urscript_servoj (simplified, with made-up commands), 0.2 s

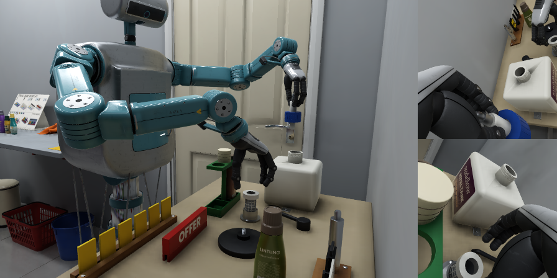R joints 63 37 -61 91 69 -61 -8, 540 -132 99, 0 0 -100, 61 79 0, 62, tips 15 7 125, 21 85 126, 4 83 125. L joints 88 43 -62 83 89 -76 -11, 569 209 284, 0 0 -100, -67 74 0, 15, tips 15 -29 124, 20 -60 126, 4 -58 125. Torso joints 370. Base. Camera 759 -811 333, -44 88 -17, 89 45 1
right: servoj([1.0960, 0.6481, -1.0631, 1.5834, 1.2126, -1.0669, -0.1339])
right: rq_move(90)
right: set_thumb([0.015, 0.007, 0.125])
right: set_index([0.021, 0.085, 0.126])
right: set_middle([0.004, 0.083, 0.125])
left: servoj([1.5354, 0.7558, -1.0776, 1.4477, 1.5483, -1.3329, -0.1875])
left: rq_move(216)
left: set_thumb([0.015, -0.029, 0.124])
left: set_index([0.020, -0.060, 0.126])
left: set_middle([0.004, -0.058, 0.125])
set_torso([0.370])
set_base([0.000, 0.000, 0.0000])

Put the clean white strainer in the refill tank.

right: servoj([1.0584, 0.6395, -1.0720, 1.5570, 1.1922, -1.0240, -0.1563])
right: rq_move(109)
right: set_thumb([0.015, 0.010, 0.125])
right: set_index([0.021, 0.081, 0.126])
right: set_middle([0.004, 0.078, 0.125])
left: rq_move(254)
left: set_thumb([0.017, -0.052, 0.116])
left: set_index([0.020, -0.043, 0.119])
left: set_middle([0.005, -0.052, 0.122])
set_base([0.000, 0.000, 0.0003])
